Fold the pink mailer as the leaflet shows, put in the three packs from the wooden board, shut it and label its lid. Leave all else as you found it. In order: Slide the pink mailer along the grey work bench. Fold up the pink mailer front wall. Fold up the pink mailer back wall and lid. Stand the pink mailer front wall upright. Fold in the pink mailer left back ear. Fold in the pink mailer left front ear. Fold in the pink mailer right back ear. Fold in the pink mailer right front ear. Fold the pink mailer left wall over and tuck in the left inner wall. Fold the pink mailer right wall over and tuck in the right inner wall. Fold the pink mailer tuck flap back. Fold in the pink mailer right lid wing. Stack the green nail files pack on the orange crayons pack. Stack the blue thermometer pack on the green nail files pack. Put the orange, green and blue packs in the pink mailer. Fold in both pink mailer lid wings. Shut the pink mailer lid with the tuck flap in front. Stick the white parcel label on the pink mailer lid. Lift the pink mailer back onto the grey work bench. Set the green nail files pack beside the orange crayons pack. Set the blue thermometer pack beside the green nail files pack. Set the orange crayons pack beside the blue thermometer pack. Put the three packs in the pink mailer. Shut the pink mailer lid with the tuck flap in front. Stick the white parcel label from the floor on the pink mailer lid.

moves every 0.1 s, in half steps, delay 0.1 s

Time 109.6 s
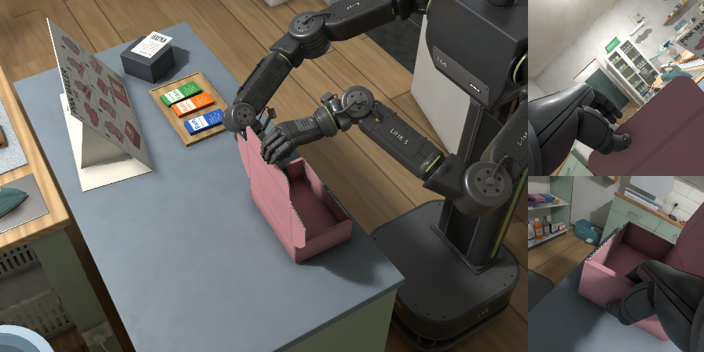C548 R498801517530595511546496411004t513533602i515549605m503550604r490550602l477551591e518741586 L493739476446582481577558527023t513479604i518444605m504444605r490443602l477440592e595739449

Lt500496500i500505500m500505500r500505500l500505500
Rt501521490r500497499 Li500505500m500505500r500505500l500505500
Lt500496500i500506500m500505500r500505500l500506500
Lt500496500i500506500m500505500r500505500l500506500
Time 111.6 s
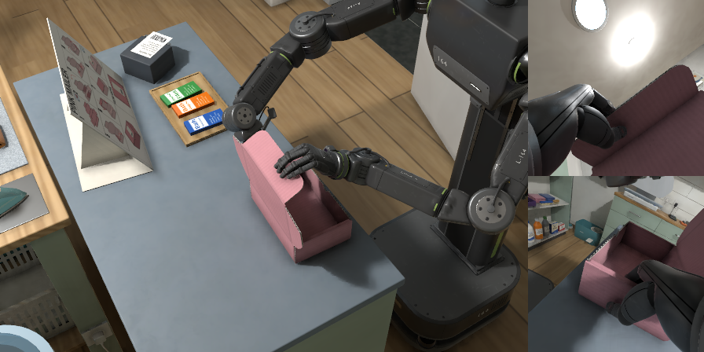C548 R498801517530595511546496411004t512533602i516549605m503550604r489550602l477551591e518741585 L495751478407515467514599505000t513468603i517457605m503457604r489458603l477457592e605764457

Ri501485494 L492524495
Lm501505498l498500500
Ri499487494
Ri497488495
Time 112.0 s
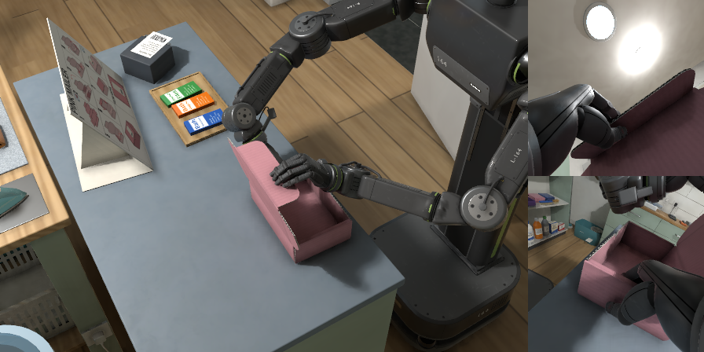C548 R498801517530595511546496411004t513533602i520549605m503550604r489550602l477551591e518741586 L493754477406508467508600503000t513469603i517458605m503457604r490458603l476458591e604765459

Li500506498l501501500
Rt500511496i500494498m500497499r500499500 Lt501493498i500503499m500502499r500503498l501500500
R503500501t501500500i501499500m500499500r500499500 L503504501t500499500i499500500m499500500r500500501
Rt500499500i501501500m500501500r500501500l500501500 Lt500501500i500499500m500499500r500499500l500499500
Rt500498500i501501500m500502500r500502500l500502500 Lt500501500i500499500m500498500r500499500l499498500
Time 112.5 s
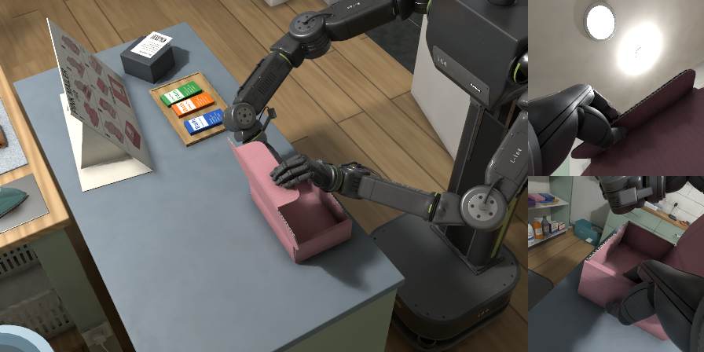C548 R498801517530595511546496411006t514531603i519550605m503550604r489550602l477551591e518741586 L494754477406508467508600503001t513470604i517456605m503456604r489457604l476458591e604765459

Rt500498500i501502500m500502500r500503500l500503500 L511500506500500496500t500502499i500498499m500498499r500498499l500498500
Rt500498500i501502500m500503500r500503500l500504500 L530496516503500490500t500503499i500498499m500498499r500498500l500498500
Rt500491501i500508500m500507500r500508500l500509500 L551488527506500483500t500509500i500486500m500492499r500488500l499488500
Rt499491501i499507500 L569480535510500477500t500514501i500485499m500486500r501481498l502478499
